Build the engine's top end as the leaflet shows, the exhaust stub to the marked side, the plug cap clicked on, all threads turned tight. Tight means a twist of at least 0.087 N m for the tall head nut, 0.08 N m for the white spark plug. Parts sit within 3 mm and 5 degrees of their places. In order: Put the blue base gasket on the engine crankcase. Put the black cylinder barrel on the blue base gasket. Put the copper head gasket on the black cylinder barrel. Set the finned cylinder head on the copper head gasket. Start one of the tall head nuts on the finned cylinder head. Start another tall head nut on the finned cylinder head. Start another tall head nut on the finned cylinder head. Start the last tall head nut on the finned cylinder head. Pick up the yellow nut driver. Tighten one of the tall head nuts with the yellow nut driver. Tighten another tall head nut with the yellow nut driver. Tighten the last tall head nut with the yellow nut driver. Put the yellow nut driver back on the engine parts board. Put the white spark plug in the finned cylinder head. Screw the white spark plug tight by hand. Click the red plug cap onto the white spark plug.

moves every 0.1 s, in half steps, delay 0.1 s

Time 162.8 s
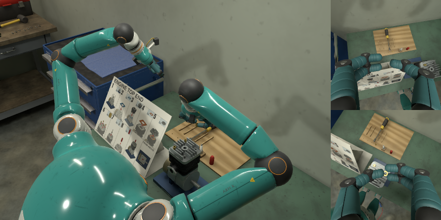C537 R530672453519586547595497467003t500488630i512506630m488509631e570650378 L495657510552582525544500410015t500517629i512484631m488484630e400643513

R503540503e511558524 L506542503e534568528
R503552503499500501500e513568525 L504554504e535582529
R501544501e509556519 L500542500e529572521
R499536499e507550519 L497536497e532568518
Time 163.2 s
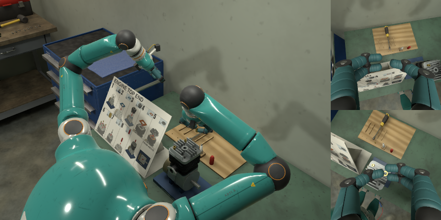C537 R530680453517587546595498467003t500488630i512506630m488509631e572660382 L496665511551582524544500410015t500517629i512484631m488484630e405655518

R497532497501500499500e504550520 L496532496e536570519
R497524497e502542518 L497526497e541564518
R499510499501500499500e499524513 L499510499e536544514
R499498499e499506507 L500498497503500500500e522518506
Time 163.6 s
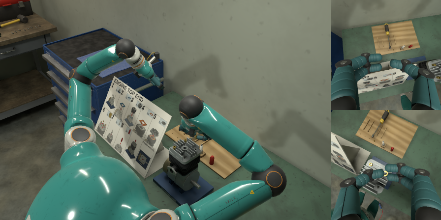C537 R530687453518587546595498467003t500488630i512506630m488509631e573670386 L495672510552582524543500410015t500517629i512484631m488484630e412670522

hold
hold
hold
R500510500500504500500
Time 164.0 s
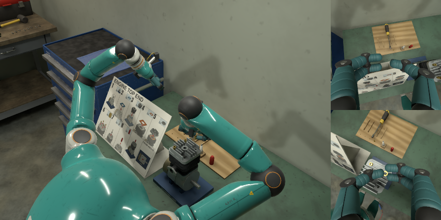C537 R530686453518586547595497467003t500488630i512506630m488509631e572671387 L495672510552582526543501410015t500517629i512484631m488484630e415672523

R500518500500506500500e500494494
R501528499500512500500e503488484
R501536499500516500500e501482484
R501532499499514501500e499486489
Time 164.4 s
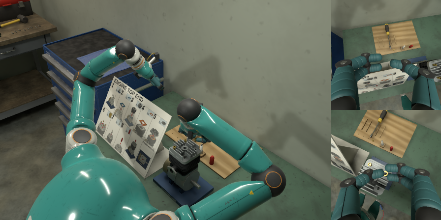C537 R530689453520586546593497464003t500488630i512506630m488509631e573670385 L495672510552582526543501410015t500517629i512484631m488484630e415672523

R501522499499508501500e498490493
R501512499500504500500e500494494
hold
R500500500
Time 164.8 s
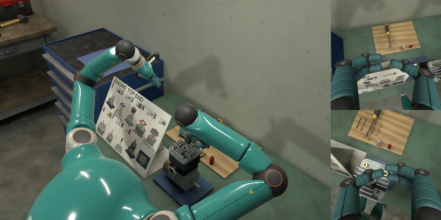C537 R530695452524587544590497456003t500488630i512506630m488509631e573668383 L495672510552582526543501410015t500517629i512484631m488484630e415672523

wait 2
R500502500
R499506501e498492496
R499510501e498486490
R500512500e499488489
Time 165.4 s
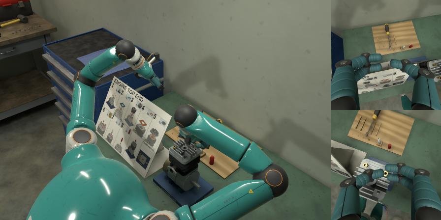C537 R530696453524587544590497456003t500488630i512506630m488509631e573667383 L495672510552582526543501410015t500517629i512484631m488484630e415672523

R501510499
R500506500 L500500500
hold
hold
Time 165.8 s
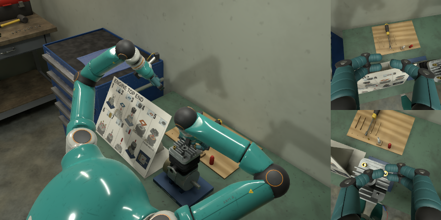C537 R530698453524586544590497456003t500488630i512506630m488509631e573666382 L495672510552582526543501410015t500517629i512484631m488484630e415672523

hold
R500502500
R501504499
R501506499
R501506499
R500506500
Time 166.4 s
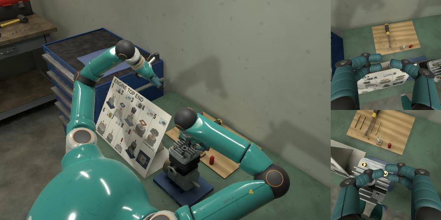C537 R530698452524586544590497456003t500488630i512506630m488509631e573666381 L495672510552582526543501410015t500517629i512484631m488484630e415672523

R500506500
R500506500
R500506500
R500500500
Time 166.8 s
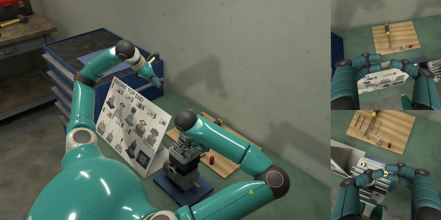C537 R530700452524587544590497456003t500488630i512506630m488509631e573667381 L495672510552582526543501410015t500517629i512484631m488484630e415672523

hold
hold
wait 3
Rm500497498
Rt500501500m500499499
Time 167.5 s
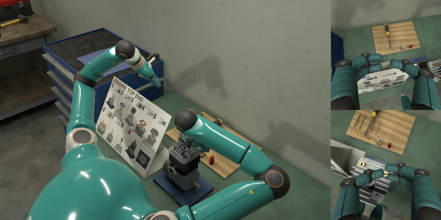C537 R530700452524587544590497456003t500488630i512506630m488509631e573667381 L495672510552582526543501410015t500517629i512484631m488484630e415672523

Rt500499500m500501500
Rt500498500i500502500m500502500
Rt500496500i500504500m500503500
Rt500495500i500505500m500505500
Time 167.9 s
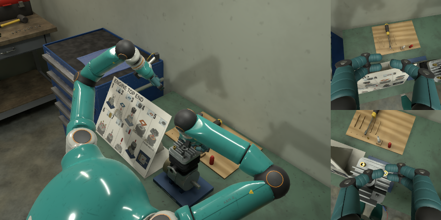C537 R530700452524587544590497456004t500487630i512507630m488510631e573667382 L495672510552582526543501410015t500517629i512484631m488484630e415672523

Rt500495500i500507500m500505500
Ri500506501
hold
hold
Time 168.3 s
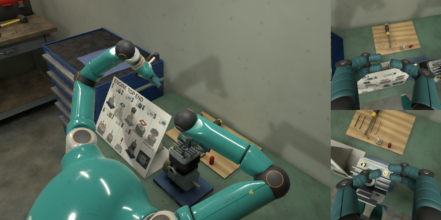C537 R530700452524587544590497456015t500482629i512514630m488515631e573667381 L495672510552582526543501410015t500517629i512484631m488484630e415672523

hold
hold
R500484500
R500468506500498500500t500498500i500502500m500502500
R503458535499488499500t500500501
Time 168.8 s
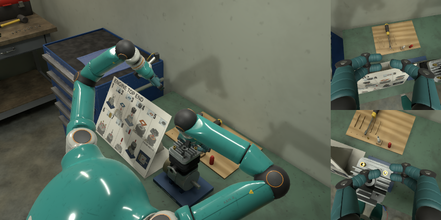C537 R530698452524587544590497456017t500481629i512515631m488516631e573666381 L495672510552582526543501410015t500517629i512484631m488484630e415672523

R506460568499474499500t500501500i500502500
R507480593499462499500t500501500
R508506604501454499500
R506534603501452499500
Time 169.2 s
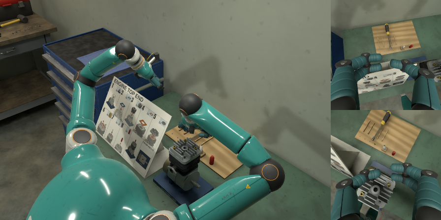C537 R531691462519587546595496468019t500481630i512517631m488517631e570666388 L495672510552582526544501410015t500517629i512484631m488484630e415672523

R505554596501452499500
R503570589501452499500
R503580583503454497500
R501584579503454497500
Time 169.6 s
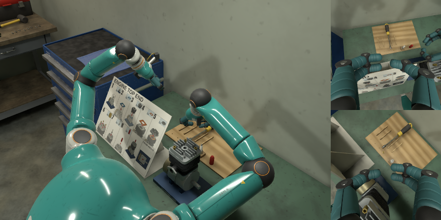C537 R532701486501587549600495507019t500481630i512518631m488517631e568676397 L495672510552582526544501410015t500517629i512484631m488484630e415672523

R501582579501454499500
R500580578501456499500
R499574572501460499500
R500558554501470499500
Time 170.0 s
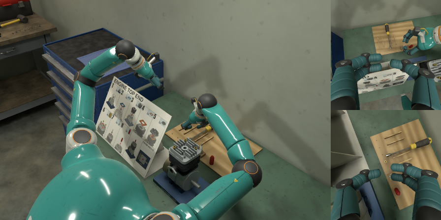C537 R532718503486587547592493539019t500481630i512518631m488517631e563688407 L495672510552582526544501410015t500517629i512484631m488484630e415672523

R500536533501482499500
R501516514501492499500
R499506504
hold
